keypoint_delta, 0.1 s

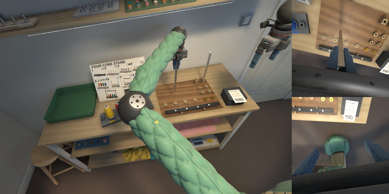R 499 432 552, 0 100 0, 92 0 40, 110. L 135 564 736, 0 100 0, 98 0 18, 12. Base. Camera 855, -8 75 66, 99 11 0

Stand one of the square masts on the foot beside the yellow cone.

R500500500 L455497470489500498511500501 B500500500
